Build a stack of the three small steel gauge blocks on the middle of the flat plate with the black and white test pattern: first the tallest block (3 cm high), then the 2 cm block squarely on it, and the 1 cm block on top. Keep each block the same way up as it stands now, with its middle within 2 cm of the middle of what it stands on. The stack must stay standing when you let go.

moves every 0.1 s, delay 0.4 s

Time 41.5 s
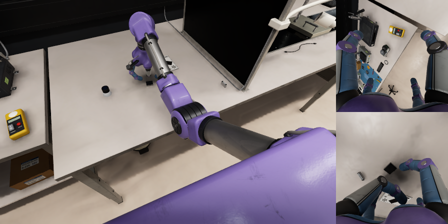C553 R471637410499600507480493598086t500533618i539500673m500638662r461500673 L356557296462582542592533518195t500610679i610500679m500390679r390500679

Rt500501503i492500496r508500496
R500502499i492500496r508500496
Ri492499495r508499495
hold
hold
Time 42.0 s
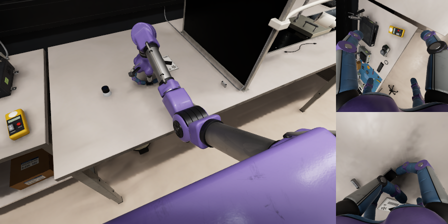C553 R471645410498600506480493598085t500534620i528500668m500638662r472500668 L356557296462582542592533518195t500610679i610500679m500390679r390500679

Rt500500501
hold
Rt500500499
Rt500500499
R500499500501500500500
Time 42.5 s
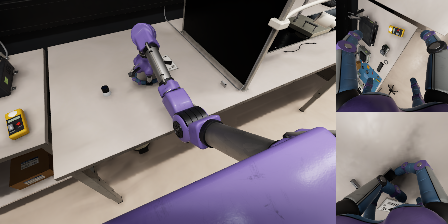C553 R471646410498600507480493598084t500534622i525500666m500638662r475500666 L356557296462582542592533518195t500610679i610500679m500390679r390500679

R500495500503500501500
R502491499506500502500
R505485498509500504500
R508482496511500506500
R512480494513500506500
R517480492514501506500
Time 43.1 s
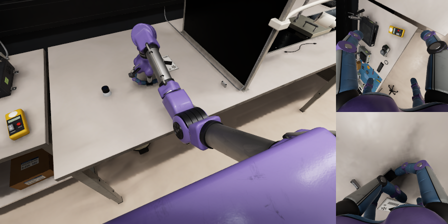C553 R471645410497600508480491598084t500535622i525499666m500638662r475499666 L356557296462582542592533518195t500610679i610500679m500390679r390500679

R521481489514501507500
R524484488514501507500
R526488487514501507500
R527491486514501507500
R528494485514501506500
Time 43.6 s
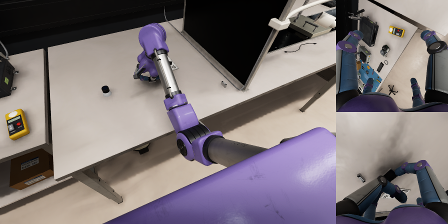C553 R475637408489596527481472594084t500535622i525499666m500638662r475499666 L356557296462582542593533518195t500610679i610500679m500390679r390500679

R529496484514501506500
R529498482515501506500
R530499481515501506500
R530499480515501506500
R529500480514501506500
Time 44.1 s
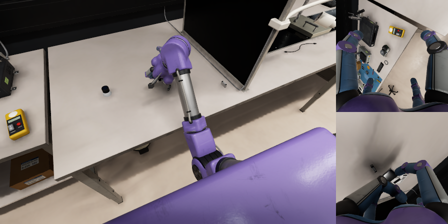C553 R488629402478583551488446583084t500534622i525499666m500638662r475499666 L356557296462582542593533518195t500610679i610500679m500390679r390500679

R527500480514501505500
R526500480514501504500
R524500480513501504500
R523501480513501504500
R522501480513501503500
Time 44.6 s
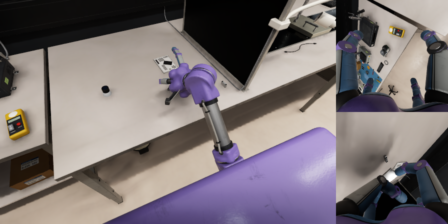C553 R504627392471562573498423564084t500535622i525499666m500638662r475499666 L356557296462582542593533518195t500610679i610500679m500390679r390500679

R519500479513500502500
R516499480513500502500
R513500482511499502500
R511500483510499501500
R510501484509499500500
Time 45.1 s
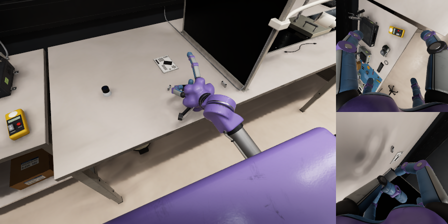C553 R517627382470541586504411545084t500535622i525499666m500638662r475499666 L356557296462582542593533518195t500610679i610500679m500390679r390500679

R508501485509499500500
R507501486508499500500
R507501486507499500500
R507501486507499500500
R506501487507499500500
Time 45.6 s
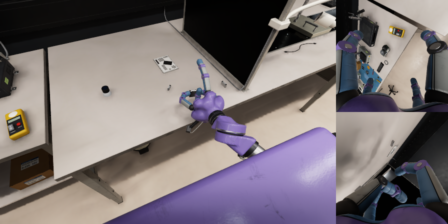C553 R523626373467524592506404527084t500535622i525499666m500638662r475499666 L356557296462582542593533518195t500610679i610500679m500390679r390500679

R505502487507499500500
R505503488507499500500
R505504489506498500500
R504506491506498500500
R503507491506498499500
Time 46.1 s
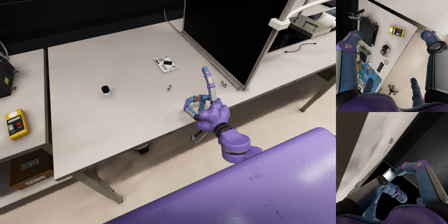C553 R527626365465512593505401514084t500534622i525499666m500638662r475499666 L356557296462582542593533518195t500610679i610500679m500390679r390500679

R503508492505499499500
R503510494505498499500
R503512495505498499500
R502513496505498499500
R502513497505498499500
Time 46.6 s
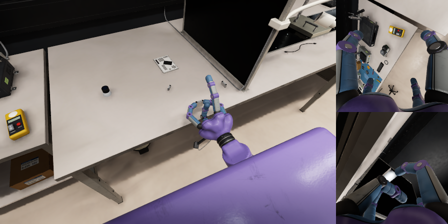C553 R529628360463502593505400504084t500535622i525499666m500638662r475499666 L356557296462582542592533518195t500610679i610500679m500390679r390500679

R501511499504498499500
R500506499502498500500
R499502500501499500500
hold
hold
